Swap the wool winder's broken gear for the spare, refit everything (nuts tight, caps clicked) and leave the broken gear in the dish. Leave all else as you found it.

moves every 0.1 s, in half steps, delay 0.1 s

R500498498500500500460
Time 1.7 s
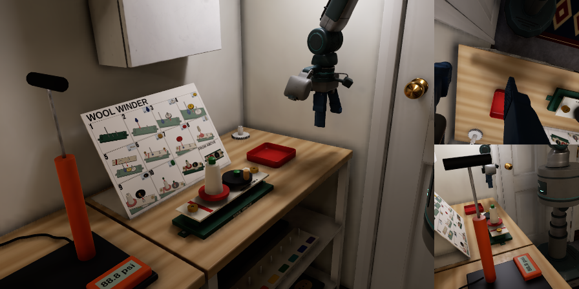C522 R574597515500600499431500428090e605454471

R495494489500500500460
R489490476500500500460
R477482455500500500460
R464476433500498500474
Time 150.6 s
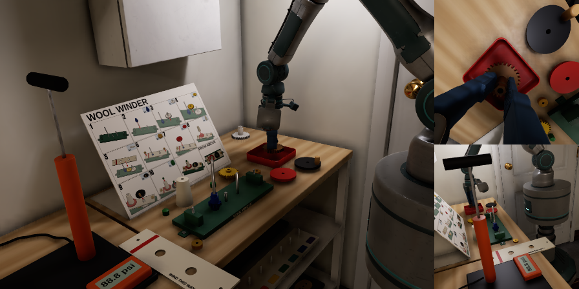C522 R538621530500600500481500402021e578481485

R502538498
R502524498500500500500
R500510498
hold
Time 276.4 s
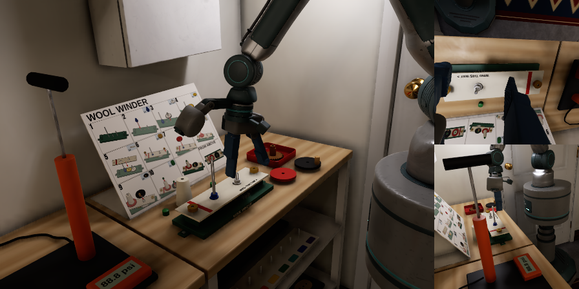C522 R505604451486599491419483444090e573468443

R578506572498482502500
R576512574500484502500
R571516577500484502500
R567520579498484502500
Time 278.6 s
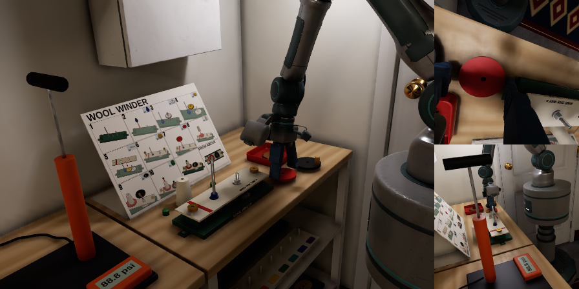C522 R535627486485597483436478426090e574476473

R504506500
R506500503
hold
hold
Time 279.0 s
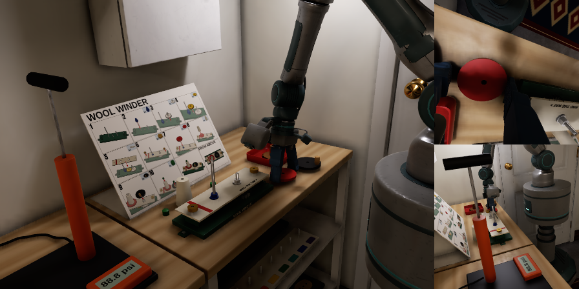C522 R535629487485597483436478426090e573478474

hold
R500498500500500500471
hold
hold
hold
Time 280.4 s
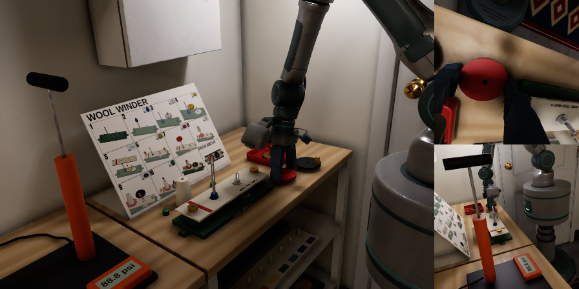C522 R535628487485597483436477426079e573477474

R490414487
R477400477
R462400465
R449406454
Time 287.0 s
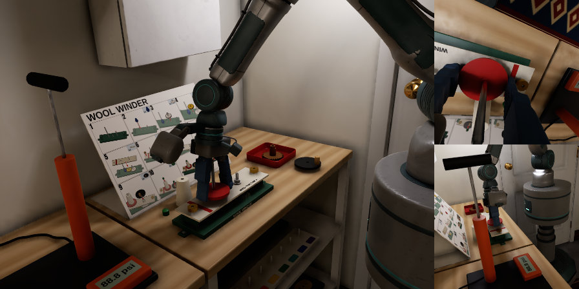C522 R484616443486598483436478426079e555481444

hold
hold
R502498500498500502511
hold
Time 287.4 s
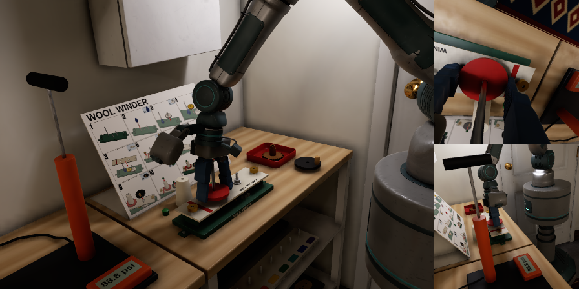C522 R484616443486598483436478426079e555481444

R504498500500500500500
hold
hold
R502496500
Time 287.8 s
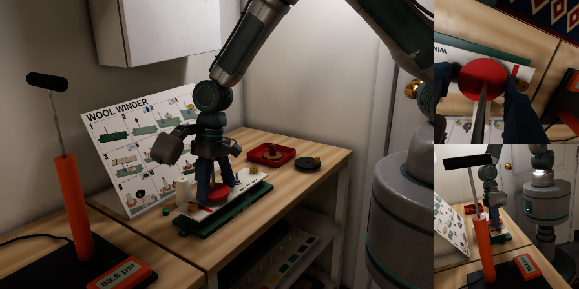C522 R484617443486598483436478426090e555481444

R500492498
R498482498
R498470496
R500454498
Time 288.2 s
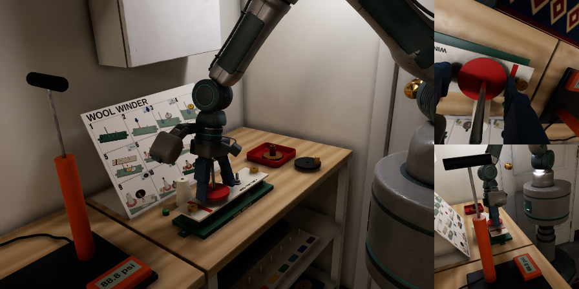C522 R484615443486597483436478426090e555480444

R502438498
R504426500
R504422500
R502422500
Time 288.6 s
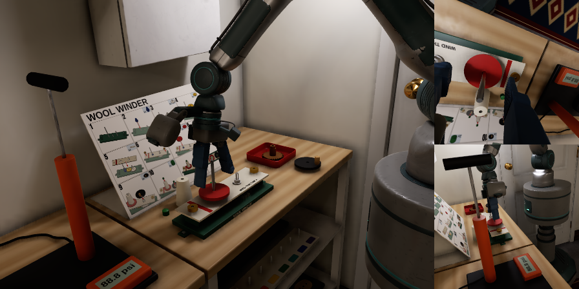C522 R483604442485597483436478426090e561475442

R502422500
R502422500
R502422500500500500462
R497422506
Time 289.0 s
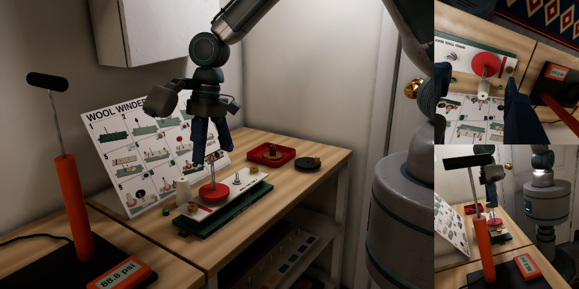C522 R483589442485597483436478426090e570469441

R493424511502500498500
R479448526502500496500
R465480536504500497500
R454522547505500495500
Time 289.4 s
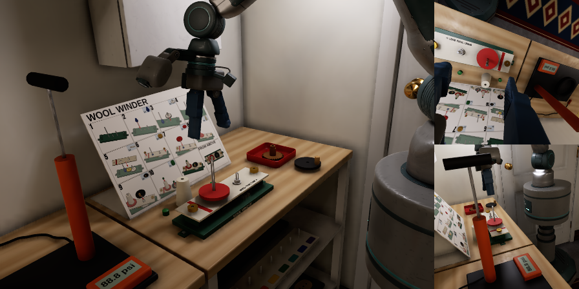C522 R481574445486598484436479426089e574467441

R452550549507500495500
R456570547507500495500
R463578540506500497500
R470584535506500497500
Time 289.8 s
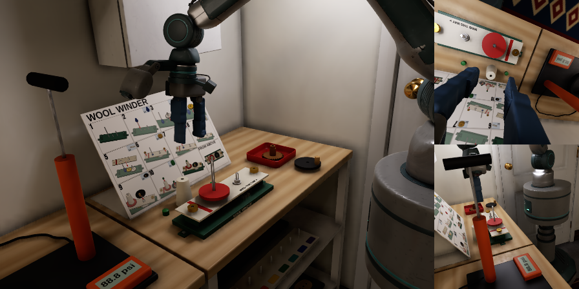C522 R471583454491599488435485425052e561476445

R477584527506500497500
R484576518506500499500
R493564509
R498544504
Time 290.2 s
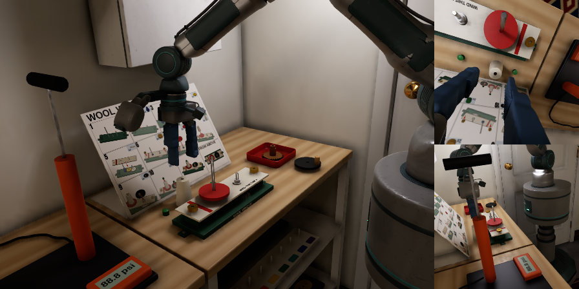C522 R466601460494599492435490425052e550486448

R502528502502500500500
R504512500
hold
hold
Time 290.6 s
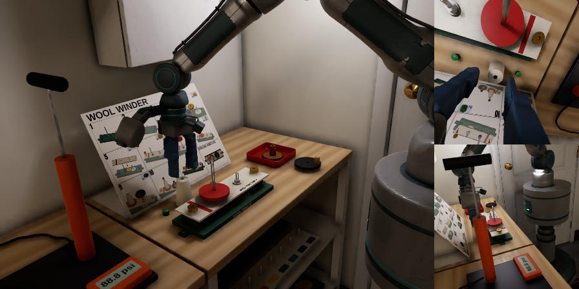C522 R465608461494600493435491425052e547490449

hold
hold
R502510500
R502524500
R502544500
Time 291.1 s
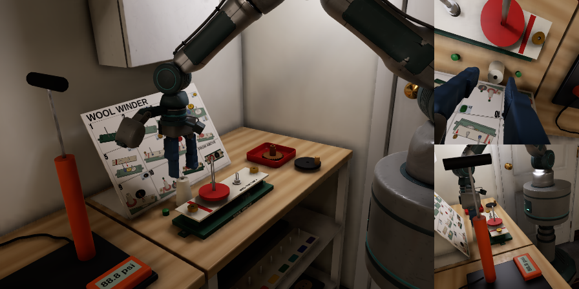C522 R465608461494600493435491425052e547490449

R502554500
R502548500
R504532500
R506514503
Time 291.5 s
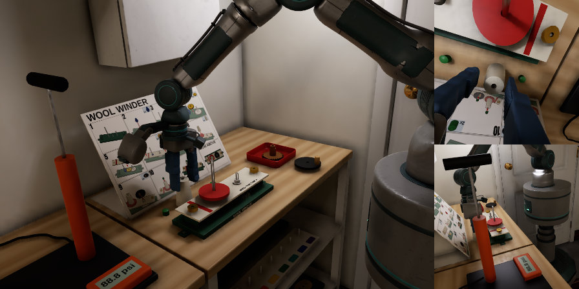C522 R465619461495600493435491425052e543495450

R508504503
hold
hold
R502496500500502500472
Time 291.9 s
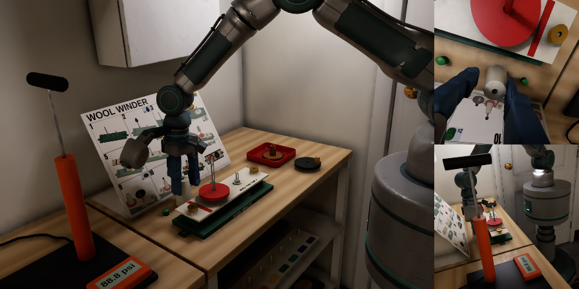C522 R466621461494600493435491425052e542496450

hold
hold
hold
hold
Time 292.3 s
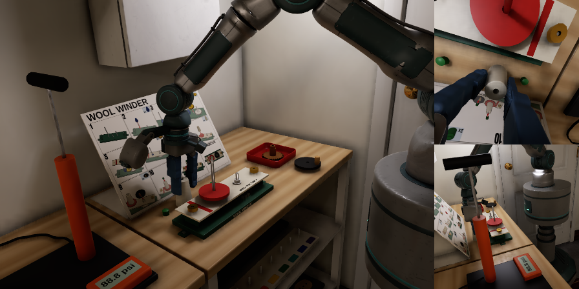C522 R466621461494600493434491425037e542496450

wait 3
R504484500
R504466500
R506436499
R513412495
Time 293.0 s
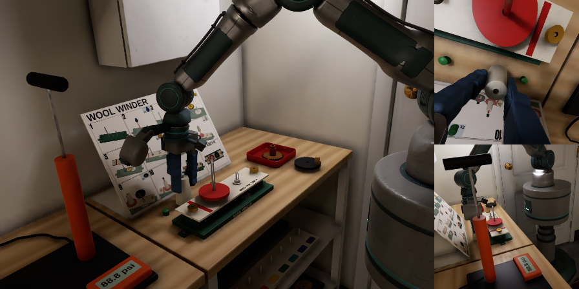C522 R466618461494600493434491425037e543494450

R522394487
R533390480
R544392473
R552398468
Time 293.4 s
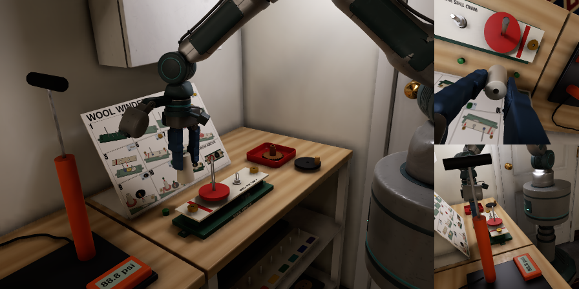C522 R469599459494600493434491425037e553483447

R561408461
R566420458
R563446459
R552476468
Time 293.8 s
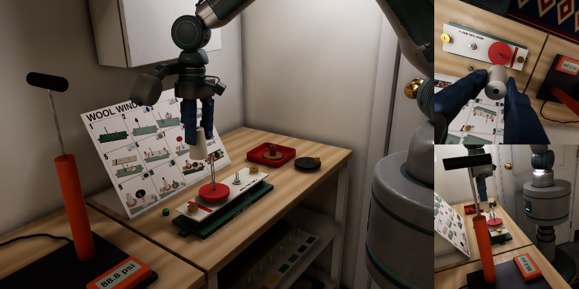C522 R481580452493600493434491425037e568470442

R530504481
R511520493
R502520498
R502512500
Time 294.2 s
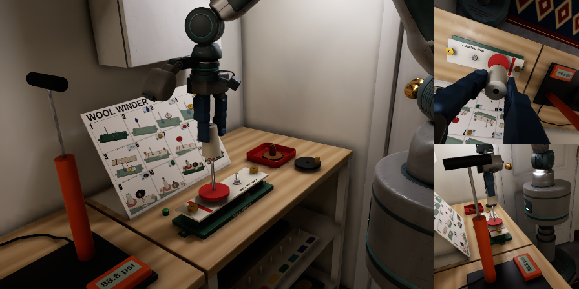C522 R487579447494600493434491425037e573467440

R504504498
hold
hold
hold
